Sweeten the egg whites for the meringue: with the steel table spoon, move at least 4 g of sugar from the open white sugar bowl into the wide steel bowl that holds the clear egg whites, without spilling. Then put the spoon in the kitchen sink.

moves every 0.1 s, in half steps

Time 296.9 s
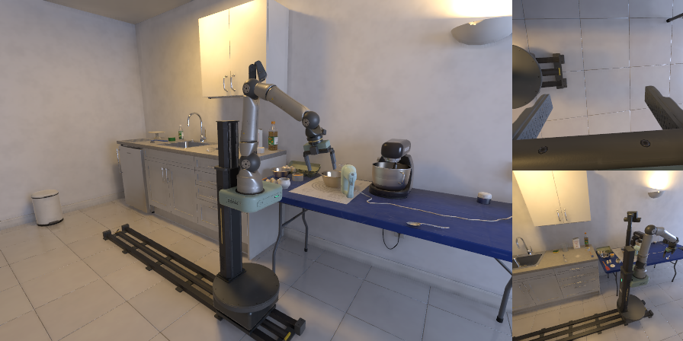C513 R573568534528596505579480442110e493474583

hold
B505500500
B518501500
B533502500
B546502500
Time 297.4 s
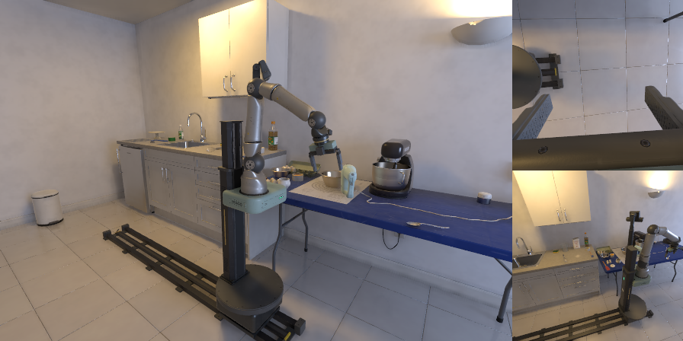C513 R581568528528596505579480442110e499474579

B552502499
B550502499
B541502500
B528501500
hold
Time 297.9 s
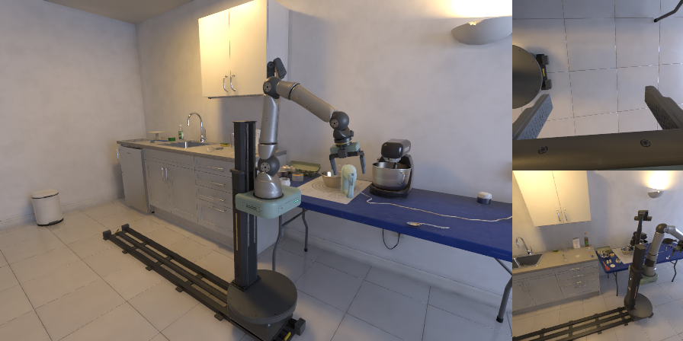C513 R599568514528596505579480442110e518474564

hold
hold
hold
hold
hold
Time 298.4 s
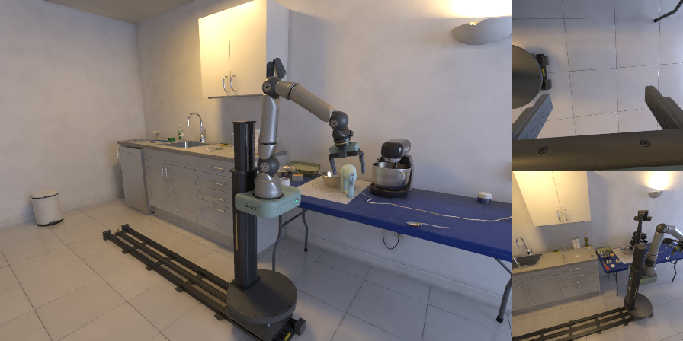C513 R598568515528596505579480442110e518474564

R511504498497494499460
R521508495494488499460
R536512492489480498460
R549516491484472499463
R556518490484468499500
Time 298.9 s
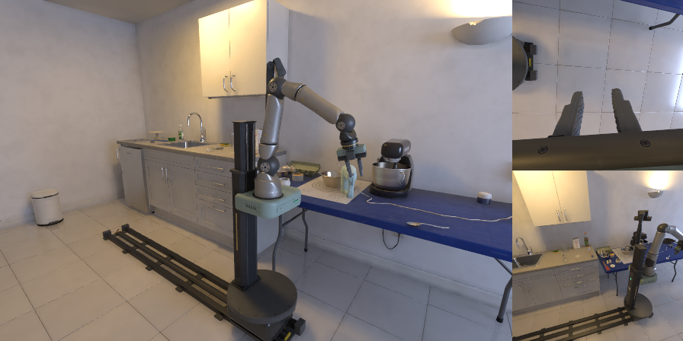C513 R607571513528596501587475459033e524475562

R556520490483468497500
R556522493483468497500
R558522497483466497500
R558524497483466497500
R557526498483468497500
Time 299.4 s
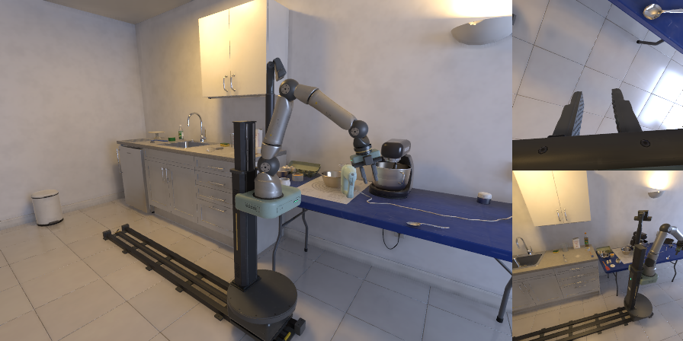C513 R623577511531595496595469492033e537478558

R559526501483468497500
R560528503483466497500
R558528504484466499500
R557530505484468499500
R556530508483468497500
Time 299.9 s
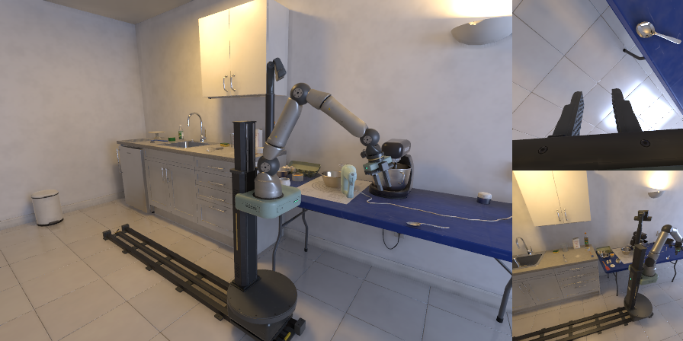C513 R639585512535593492591468527033e550483555

R557532509485466496500
R557534512486466497500
R557534512483468497500
R555536516483466497500
R554536519483466497500
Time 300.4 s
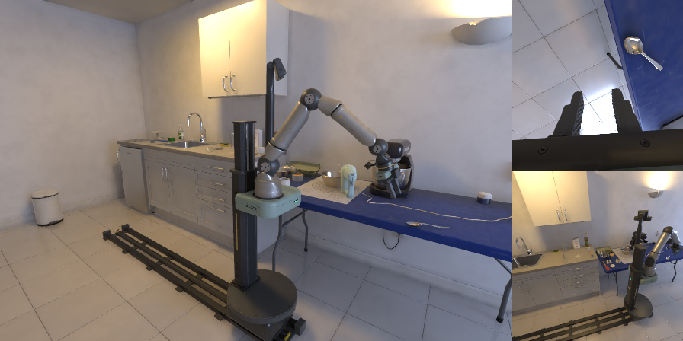C513 R654595516540591490576473559033e561489551

R553538517483468497500
R554540522483468497500
R554542522483466497500
R553542524485466496500
R550542524485468496500
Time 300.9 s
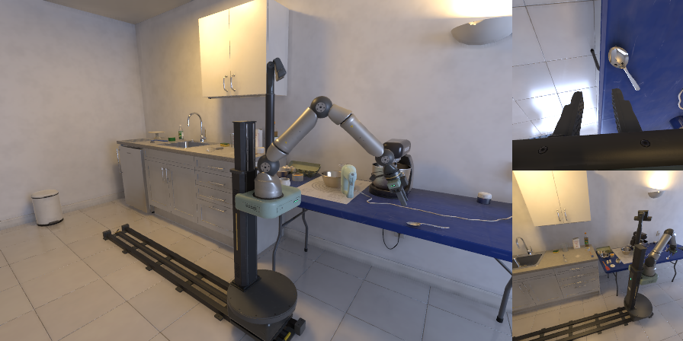C513 R669606522546588490552482583033e572498549

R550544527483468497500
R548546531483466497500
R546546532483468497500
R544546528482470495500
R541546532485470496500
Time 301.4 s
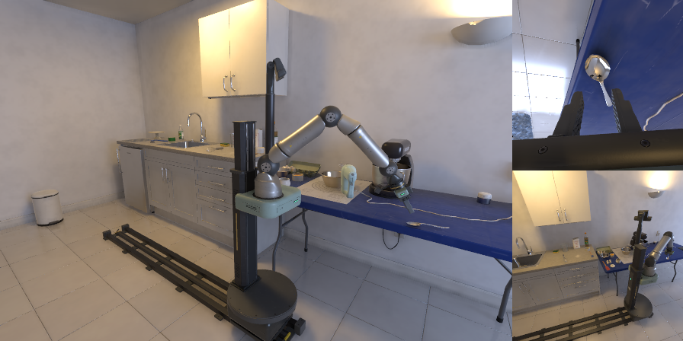C513 R682619531552585491524496597033e583508549

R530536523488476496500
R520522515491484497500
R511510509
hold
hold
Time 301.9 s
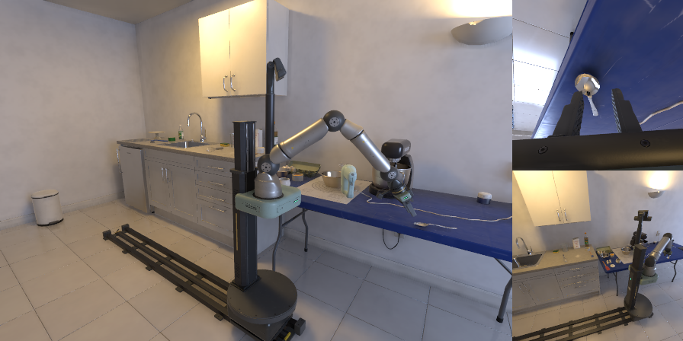C513 R686623534554584492514501599033e588513549

hold
hold
R518502495500500500497
R541506489
R568510483
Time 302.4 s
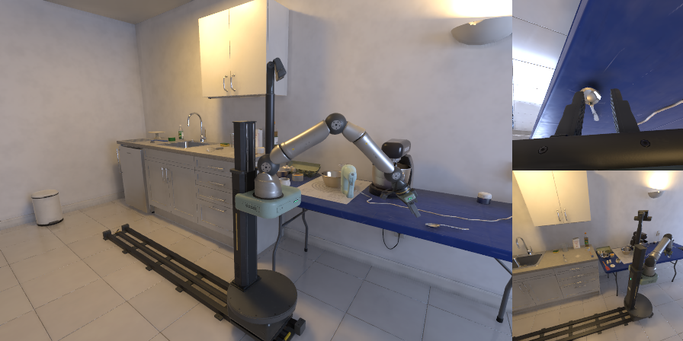C513 R692624532554584492514500599030e590516548

R586510477
R598512474502500499500
R600514473
R590514475
R577514481
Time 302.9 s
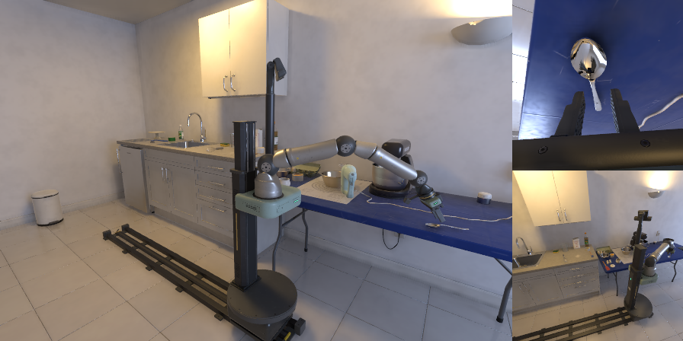C513 R717627525554584493514500599030e602542545

R556520486
R527532494
R508530497
R502524499
R500516500
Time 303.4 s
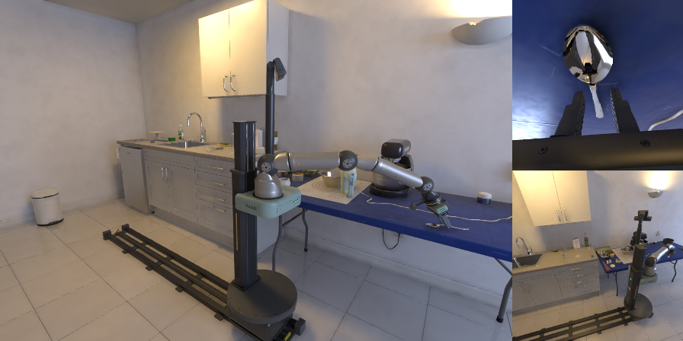C513 R722635524554584493514500599030e605559545

R500508500
hold
hold
R500500500500498500470
hold
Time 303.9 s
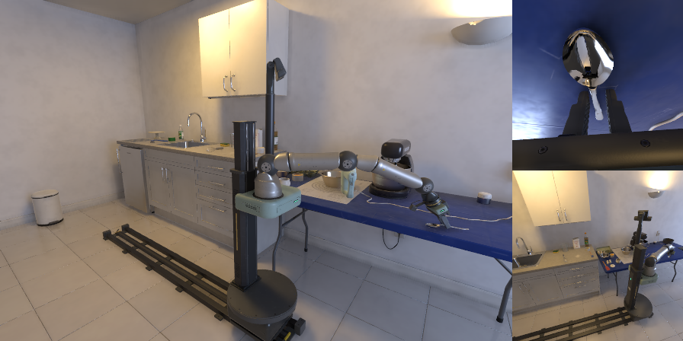C513 R722635524554584493513500599007e605560545

hold
hold
hold
hold
R494484502
R485470503500502500500
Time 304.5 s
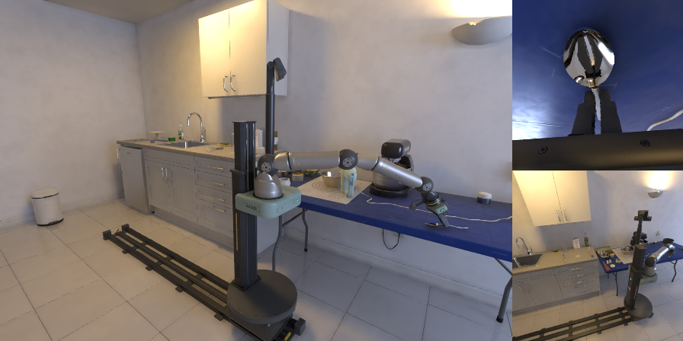C513 R721633524554584493514500599006e605558545

R469462514500506500500
R452468528503510501500
R434480542504514499500
R423494550504518499500
R416500558504520499500
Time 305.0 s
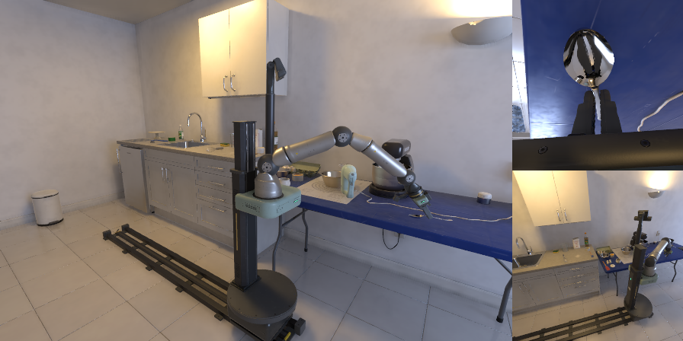C513 R705627534554583488526496596006e599532552

R415500556503522501500
R415502553503522501500
R416500555504520499500
R416500555504522499500
R417500556504522499500
